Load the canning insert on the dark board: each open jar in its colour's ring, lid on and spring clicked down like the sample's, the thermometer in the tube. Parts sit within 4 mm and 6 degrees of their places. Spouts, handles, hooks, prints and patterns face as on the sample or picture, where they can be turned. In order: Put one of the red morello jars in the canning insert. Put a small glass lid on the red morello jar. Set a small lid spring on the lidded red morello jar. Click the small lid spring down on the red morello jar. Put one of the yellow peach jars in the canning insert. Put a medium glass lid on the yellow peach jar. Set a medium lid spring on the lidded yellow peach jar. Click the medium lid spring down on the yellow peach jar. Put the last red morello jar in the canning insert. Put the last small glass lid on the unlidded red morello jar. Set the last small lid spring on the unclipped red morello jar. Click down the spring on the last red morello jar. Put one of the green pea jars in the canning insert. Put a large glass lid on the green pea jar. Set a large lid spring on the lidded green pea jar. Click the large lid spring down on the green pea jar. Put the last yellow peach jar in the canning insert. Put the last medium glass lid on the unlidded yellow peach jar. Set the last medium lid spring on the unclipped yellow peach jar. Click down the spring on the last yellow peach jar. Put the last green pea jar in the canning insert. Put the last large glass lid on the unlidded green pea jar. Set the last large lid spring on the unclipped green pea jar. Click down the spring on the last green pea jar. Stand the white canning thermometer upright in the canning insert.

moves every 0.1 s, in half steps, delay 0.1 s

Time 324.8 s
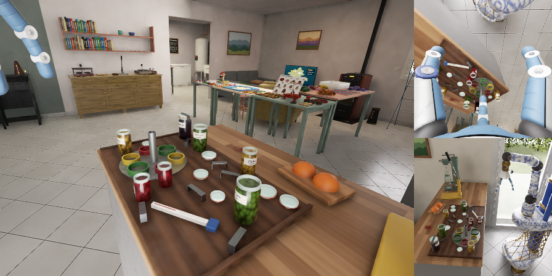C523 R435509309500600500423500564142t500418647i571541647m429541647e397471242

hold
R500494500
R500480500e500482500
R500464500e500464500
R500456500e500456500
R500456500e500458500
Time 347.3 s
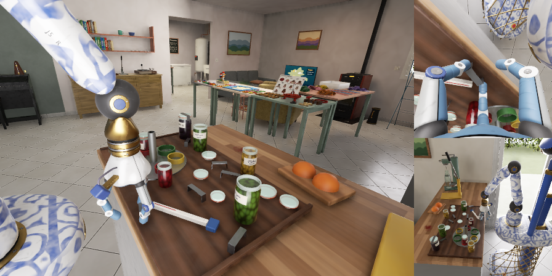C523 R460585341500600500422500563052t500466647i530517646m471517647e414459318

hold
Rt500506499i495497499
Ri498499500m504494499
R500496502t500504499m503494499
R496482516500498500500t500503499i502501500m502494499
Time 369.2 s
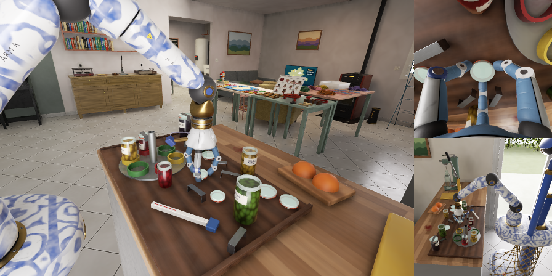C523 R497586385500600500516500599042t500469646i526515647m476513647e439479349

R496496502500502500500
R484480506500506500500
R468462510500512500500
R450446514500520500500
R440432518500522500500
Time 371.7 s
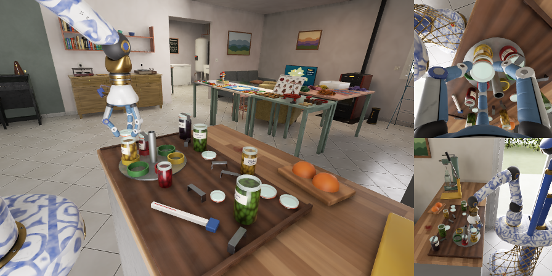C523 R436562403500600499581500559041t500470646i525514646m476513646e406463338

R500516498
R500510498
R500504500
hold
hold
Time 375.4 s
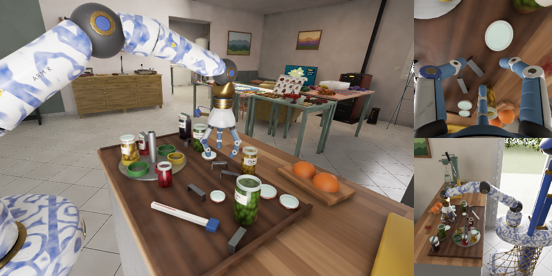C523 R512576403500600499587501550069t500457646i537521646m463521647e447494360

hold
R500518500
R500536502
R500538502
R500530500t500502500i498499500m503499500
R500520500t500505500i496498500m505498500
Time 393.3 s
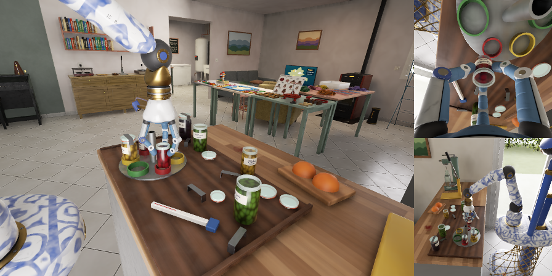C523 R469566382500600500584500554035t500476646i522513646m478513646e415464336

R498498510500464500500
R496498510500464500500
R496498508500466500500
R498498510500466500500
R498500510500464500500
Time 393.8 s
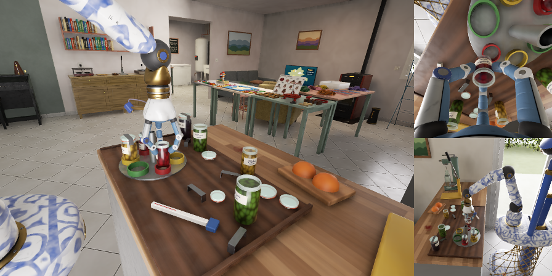C523 R468566384500600500561500579035t500476646i522513646m478513646e416464336

R496500510500464500500
R498498508500464500500
R498498508500464500500
R498500510500466500500
R496500510500466500500
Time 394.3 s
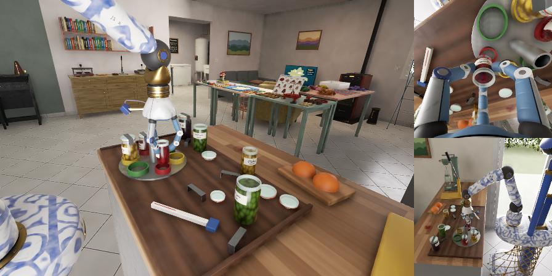C523 R467566387500600500527500596035t500476646i522513646m478513646e417465337

R496500510500464500500
R498498508500464500500
R498500508500466500500e500502508
R498508508500472500500
R498516506500480500500
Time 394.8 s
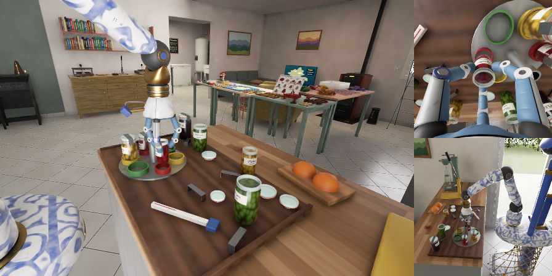C523 R467567390500600500497500600035t500476646i522513646m478513646e417465338

R498512502
hold
R500498500500500500500
hold
R500500498
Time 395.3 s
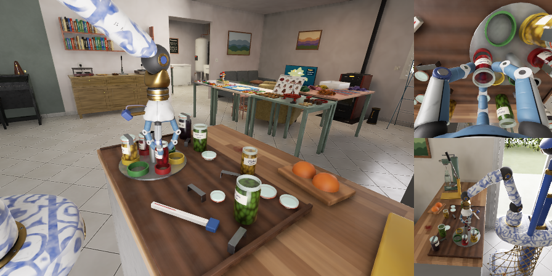C523 R466569390500600499491501600035t500476646i522513646m478513646e418466339

R500508498
R500516498
R500520500
R500520500
R500518500
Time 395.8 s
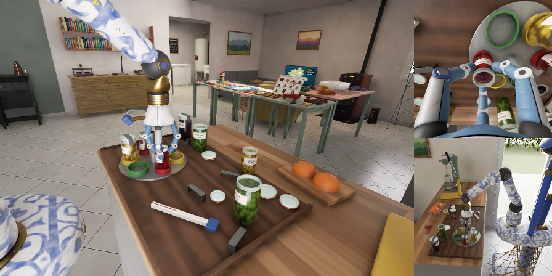C523 R466573390500600499491501600035t500476646i522513646m478513646e419466341

R500516500
R500512498
R500508500502500500500
hold
hold
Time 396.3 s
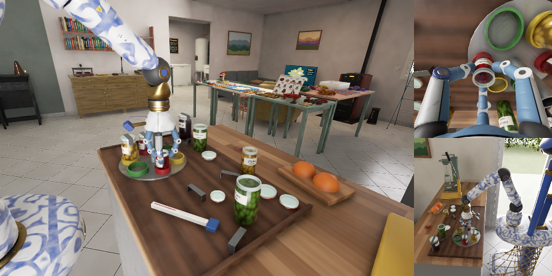C523 R466576390500600500491500600036t500475646i523514646m477514646e420467342

hold
Rt500508497i489493495m511494495
R500498500t500501500i499500500m501500500
Rt500499500i501500500m499500500
Rt500499500i501501500m499501500
Rt500498500i501501500m499501500
Rt500498500i502501500m498501500
Rt500494500i504502500m496502500
R500498500
R500484500
R500466500
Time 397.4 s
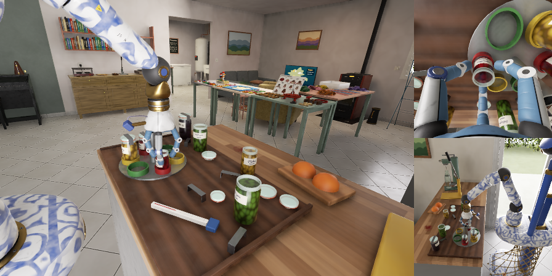C523 R466575390500600500491500600049t500468647i528516646m472516646e420467341

R502450498
R508442494498502500500
R528458478498506500500
R550482462500510502500
R566496450500512502500
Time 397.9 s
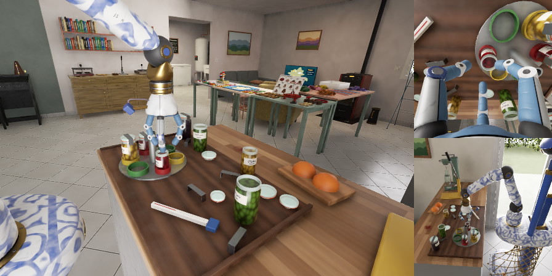C523 R472563386500600500495500600049t500467646i528517646m472516646e419465337

R572500444500512500500
R576498442500512498500
R576500442500512498500
R572512446500512500500
R570524446500512500500
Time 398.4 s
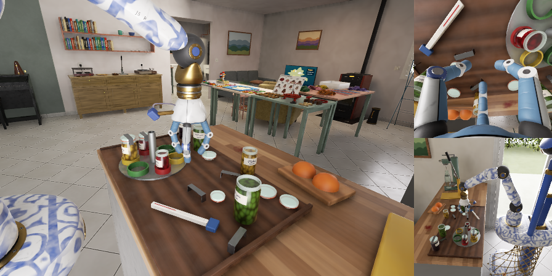C523 R491564372499600500505500600049t500467646i528517646m472516646e426467336

R566538450500512498500e542524516
R560550454500510498500
R548550462498508500500
R538540472500506498500
R520522484500504498500
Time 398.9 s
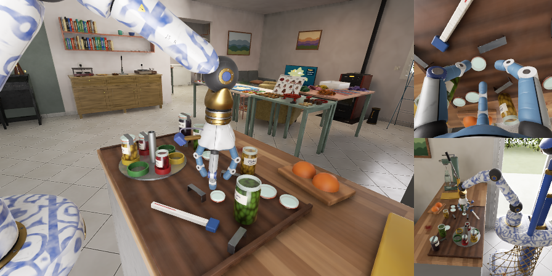C523 R507575360499600500515500599049t500467646i528517646m472516646e439474339

hold
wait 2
R500500500
hold
hold
R500528502
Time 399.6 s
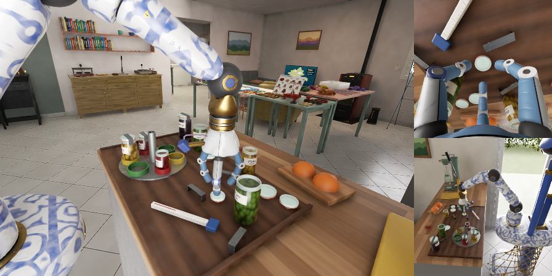C523 R509577359500600500516500599049t500467646i528517646m472516646e441475339

R498554502t500503500i498499500m502499500
R498546500t500505500i496498500m504498500
R500522500
R500506500t500505500i496498500m504498500
Rt500505500i496498500m504498500
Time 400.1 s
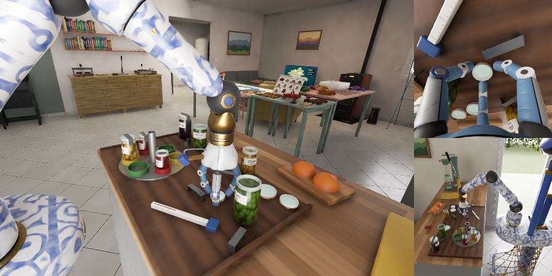C523 R509586359500600500516500599040t500473646i525515646m475514646e444478341

Rt500505500i496498500m504498500
Rt500500501i496497500m501499500
Rt500503499i497497499m504497499
Rt500507497i492495496m509494496
R500498500t500510496i489494495m512493495
R500484498t500508497i491495496m509495496
R498464500
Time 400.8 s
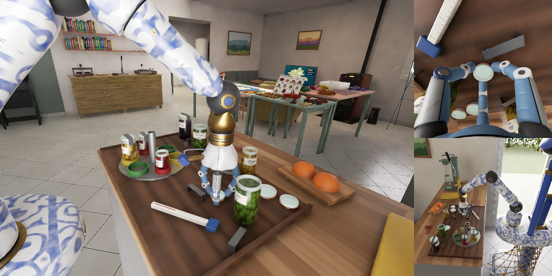C523 R509586359500600500516500599034t500476647i522513646m478513646e444477341

R492442506500498500500
R482426514500496500500
R468426526500494500500
R454436536500492500500t500509496i490494495m511494495
R442454544500490500500t500510496i488493495m512493495
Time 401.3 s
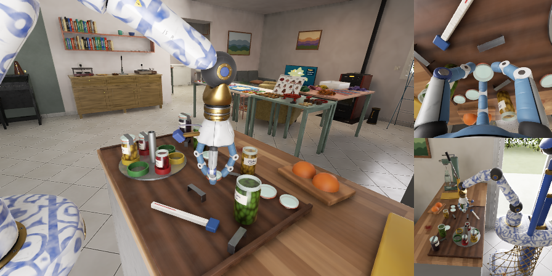C523 R505570362500600500513500599034t500476647i522513646m478513646e436472338

R434472550500488502500m513492495
R430488554500488502500t500510496
R430498556500488502500
R430500556500486500500
R428500556500486500500
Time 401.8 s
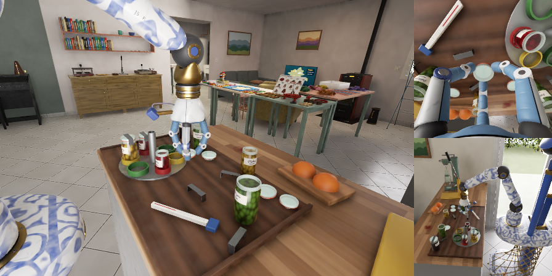C523 R485563377500600500501500600034t500476646i522513646m478513646e423466336

R428500554500488502500
R434498550500488502500
R450498540500490502500
R466500526500494500500
R484500512
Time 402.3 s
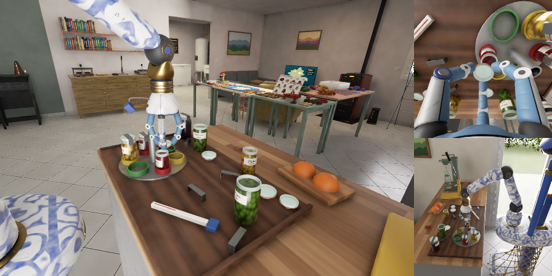C523 R468563390500600499490501600034t500476646i522513646m478513646e418465337

R496500502
R500500500502500502500
hold
hold
R502512496
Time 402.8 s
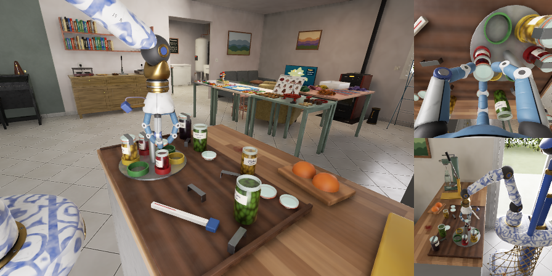C523 R466563391500600500490500599034t500476646i522513646m478513646e418465337

R502526494
R502526496
R500520500
R498516500
R500512500e496504512
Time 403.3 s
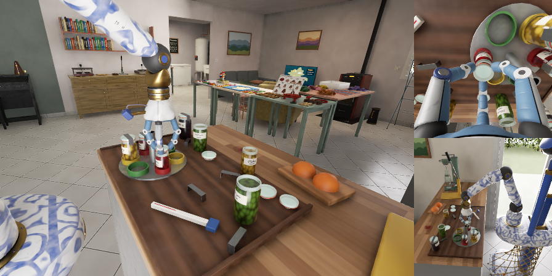C523 R466569390500600500490500599034t500476646i522513646m478513646e419466339

Re496502510
hold
hold
R500500500
R500500500498498500500t500507497i490495496m510494496
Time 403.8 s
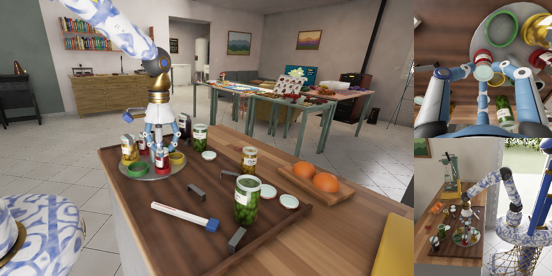C523 R467570390500600500490500599034t500476646i522513646m478513646e418466340

R500498500t500503499i497498499m503498499
R500498500500500500500t500499500i501500500m499500500
Rt500499500i501501500m499501500
Rt500498500i501501500m499501500
R500498500t500498500i502501500m498501500
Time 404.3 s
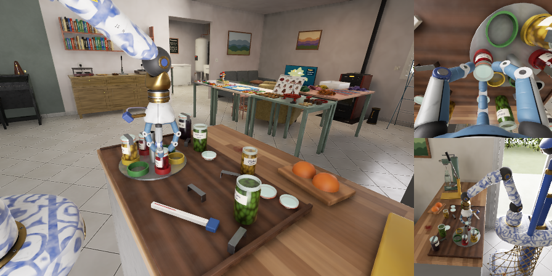C523 R467570390500600500489500599037t500475647i524514646m477514647e418466340

Rt500495500i504502500m496502500
Rt500495500
Rt500496500
R500498500
R500484500
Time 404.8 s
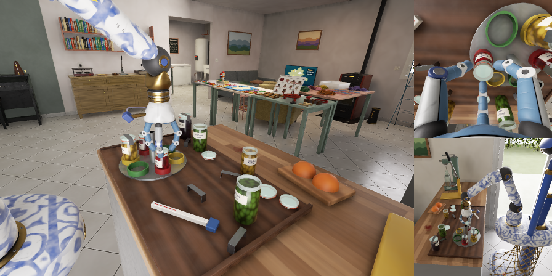C523 R467570390500600500489500599047t500469647i527516646m473516647e418466340

R500466502
R502444514500498500500
R506430534500496500500
R512448560500494500500
R516476582500490500500t500498500i502501500m498501500
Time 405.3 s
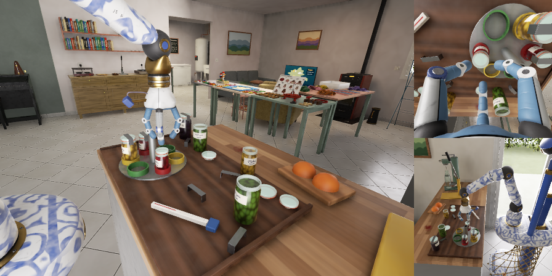C523 R467557395500600500487500599048t500468647i528516646m472516647e418466340

R518492594500488500500t500494500i505503500m495503500
R518500596500490500500
R518510592502490500500
R518522590502490500500
R516540584502490500500
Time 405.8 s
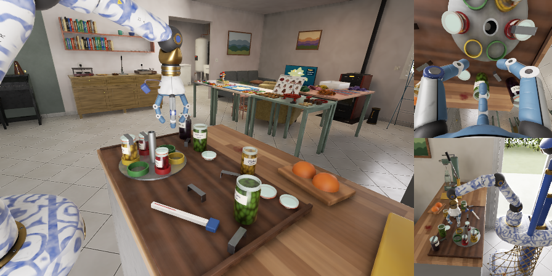C523 R472556420500600499478501597059t500462647i532519647m468519647e426479359

R516556578502490498500
R514564572502492498500
R514564568502492500500
R512556558502492500500
R510544544
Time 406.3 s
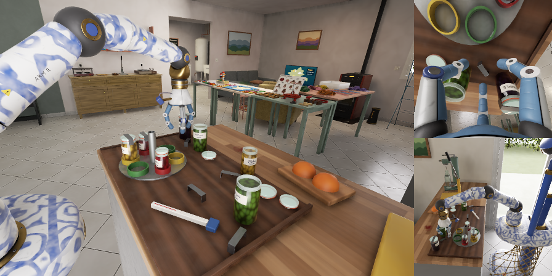C523 R475570439500600499470501595059t500462647i533519647m467519647e433496372

R504526524502498500500
R502510508
hold
hold
hold
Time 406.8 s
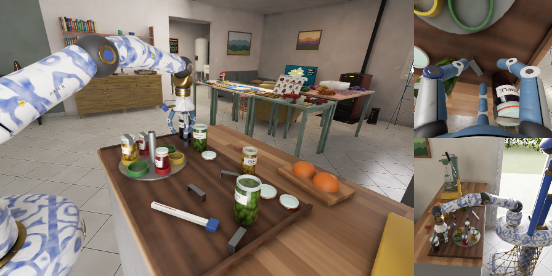C523 R476576445500600499468500595059t500462647i533519647m467519647e435505376

hold
hold
R500518500
R500536500
R500538500
R500530500t500503500i498499500m503498500
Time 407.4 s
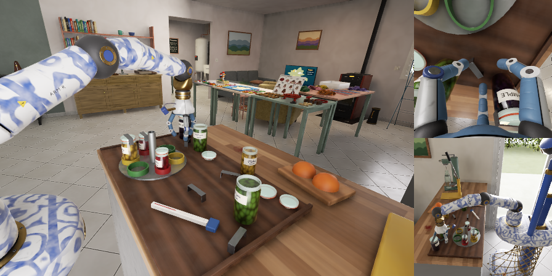C523 R477581446500600499468500595059t500462647i533519647m467519647e435507377

R500518498t500505500i496498500m504497500
R500510498
Rt500503499i496498499m504498499
Rt500505498i493496498m508496497
hold
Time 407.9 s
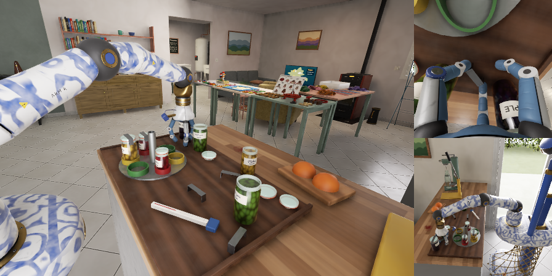C523 R477585445500600499468500595050t500467646i528517646m471517646e436507377

Rt500505499i495497499m506495498
Rt500505499m504494499
Rm503493499
R500496498500498498500t500504499i501500500
R496480484500492498500t500503500i502501501m502494500
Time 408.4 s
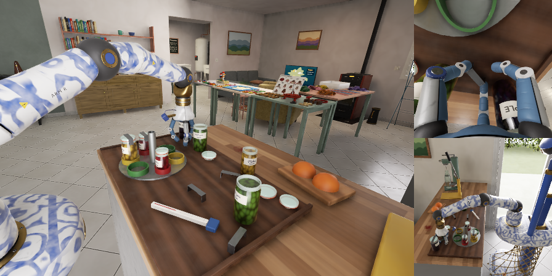C523 R476585445500600500468500595044t500468646i522513645m473518646e436507377

R492462468500486500500t500502500i503502501m501495500
R488442450500480500500i503502501m501496499
R486430440500476500500t500502500i503502501m501497499
R484424436500474502500m501498499
R484424436498474502500t500501500i502501501e474432446
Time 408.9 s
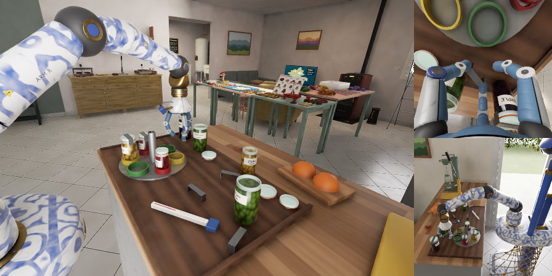C523 R474571434500600501452500588048t500467647i526515646m471516647e431487365

R484426434498472500500i502501500m501499499
R482430432498472500500m501499500
R482448424498470500500
R480468420498466502500t500502499i499499500m502498500
R480484418498464502500t500503499i498499500m504497499
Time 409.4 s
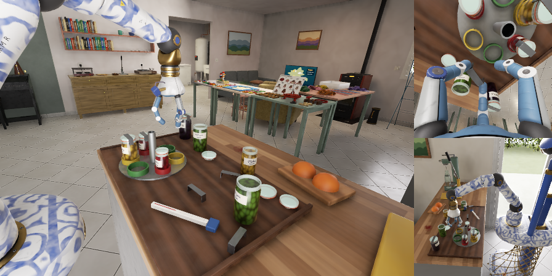C523 R470555416501600501432500574050t500467647i528516646m471517647e425473351

R480498416498466500500
R480518418498466500500i498499500m504497499
R482536424498468500500i499500500m503497499
R486544440498474500500i501500500
R488540456498482502500t500502500m501497500
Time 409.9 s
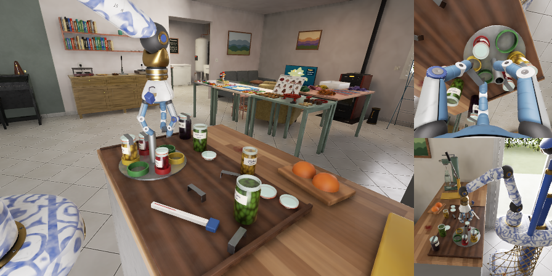C523 R465557394500600501412500548048t500467647i526515646m472517647e419464335

R494522476t500501500m501498500
R498506494500498500500i501501500
R500500500
Ri501501500
R500500500
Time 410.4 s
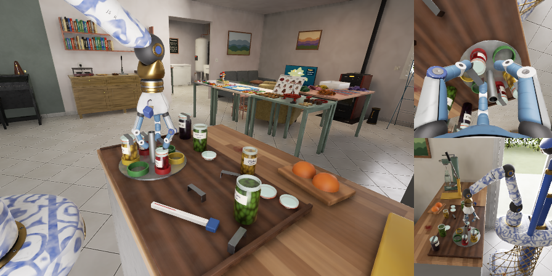C523 R463563388500600500409500540049t500467647i527516646m471517647e418463332

R500508500
R500516500498498500500
R500520500
R500522500
R500520500
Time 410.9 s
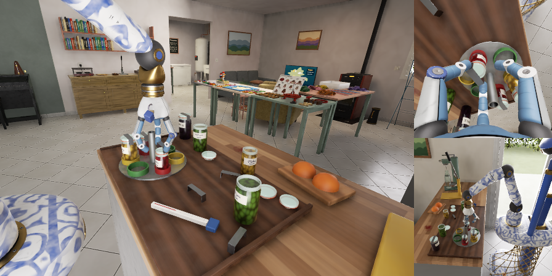C523 R463567388500600499408500540050t500467647i528516646m471517647e419464334

R500516500
R500512500
R500508500
R500504500
hold
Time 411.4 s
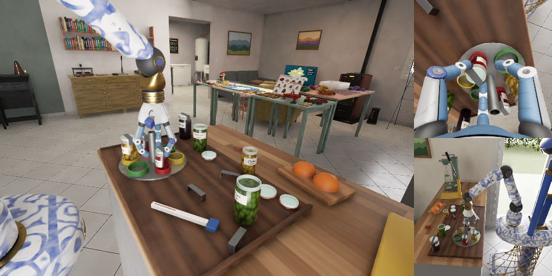C523 R463570388500600499408500540050t500467647i528516646m471517647e420464335

hold
Rt500501500m501499500
Rt500500501m500500501
Rt500499500i501501500m499500500
Rt500498500i502501500m498501500
Rt500497499i503502500m498501499
Rt500497500i503502500m497501500
Rt500497500m497501500
Ri502501500
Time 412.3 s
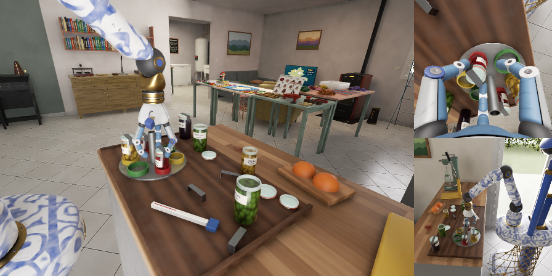C523 R463570388500600499408500540057t500463647i531518646m468519647e420464335

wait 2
R500490498
R498470498
R498466498t500506500i496497501m505497500
R500478500t500512500i491494501m510494500
R502492502t500513500i490494500m511494500
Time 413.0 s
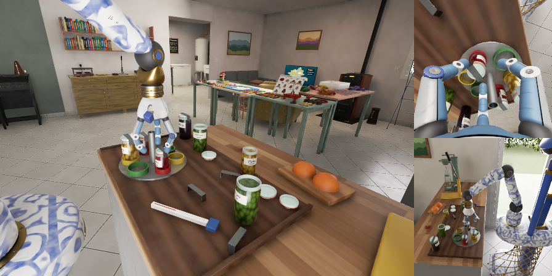C523 R463565388500600499408500540054t500465647i531518647m469518647e419463333

R506500504t500513500i488493500m511493500
R508502506t500513500i488493500m511493500
R510502506t500502499i497499499m503498499
R510502506t500506498i493496497m508496497
R510502506t500503500i496498500m504498500
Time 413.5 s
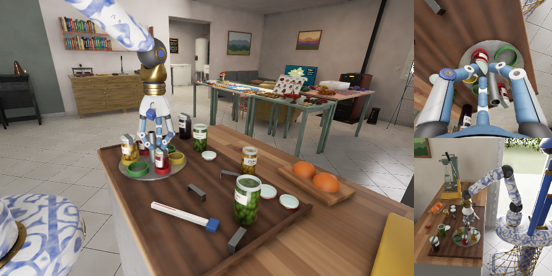C523 R465565389500600499408500540022t500482647i517510647m483509647e420464334

R506502504t500504499i495497499m504498499
R502500502t500504498i494497497m505497497
Rt500499500i499500500m501500500
R500500500t500502500i498499499m503498499
Rt500498502i502501502m498501502
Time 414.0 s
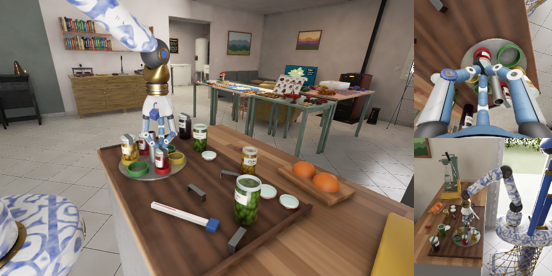C523 R466565390500600499408500540011t500486645i511507645m489507645e421465335

Rt500503501i499499501m502499501
Rt500503501
Rt500505500i497498501m503498501
Rt500505500i497498500m504498500
Rt500505500i496498500m504498500
Rt500505500i495497500m505497500
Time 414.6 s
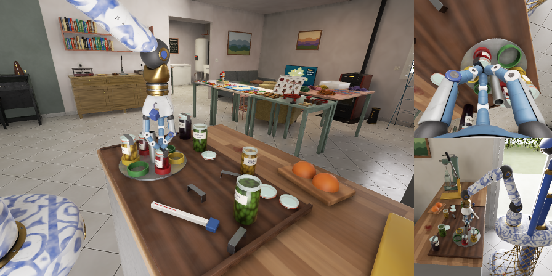C523 R466565390500600499408500540004t500491647i509505647m491505647e421465335

R500504500
R500512500t500503498i497498498m503498498
R500518500t500506497i494496496m507496496
R500526500t500509496i491495495m509494495
R500528500500500500500t500508497
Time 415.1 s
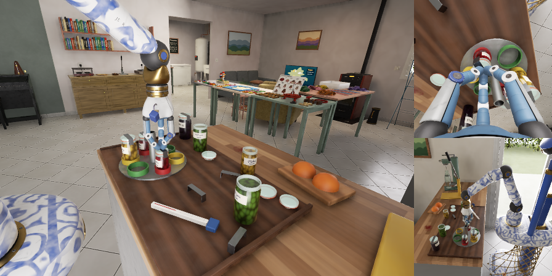C523 R466566390500600500408500540000t500494647i507504647m494505647e421465336

hold
hold
R500512500
R500498500t500505498i493495496m506494497
R500492500t500496500i501500498m498499499
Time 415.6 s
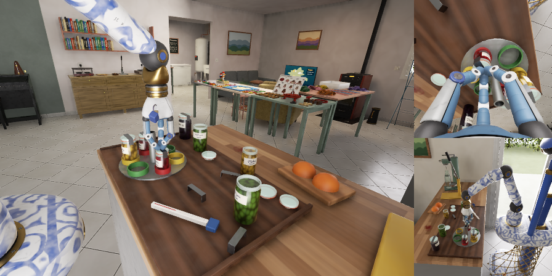C523 R466566390501600500408501540000t500495647i507505647m494505647e421465335

R500490500t500484500i515508500m484508500
R496492496t500470500i524514500m479511500
R492498494t500475499i523513500m476513500
R490500494t500484499
R490498494
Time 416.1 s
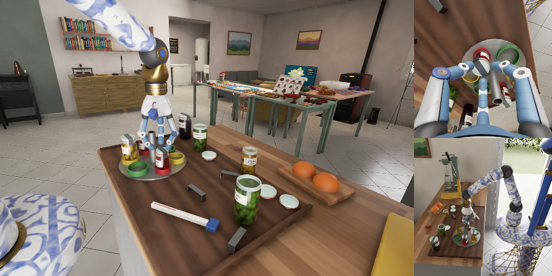C523 R465565389500600500408500540049t500466647i528517647m473516647e420464334

R492498494t500497500
R492500494m499501500
R494504496
R498508498
R500520500
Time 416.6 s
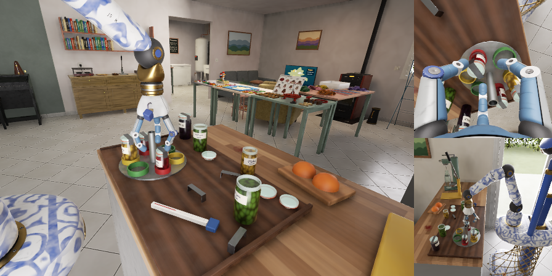C523 R463565388500600500408500540060t500462647i533519646m467519647e419463333

R500530500t500503500i498499500m503499500
R500524500t500505500i496498500m504498500
R500512500t500502500i499499500m501499500
Rt500502499i497498499m503498499
Rt500502499i497498499m503498499
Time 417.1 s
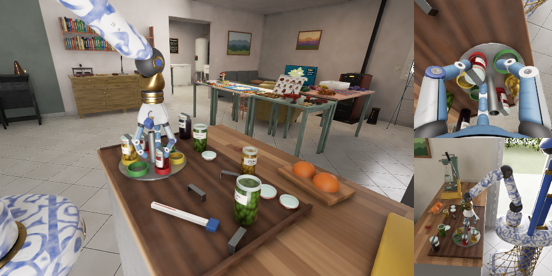C523 R463571388500600500408500540053t500466647i530518646m470518647e420464335

R500494500
R500486498t500502500
hold
R500496500
R500498500m502498500
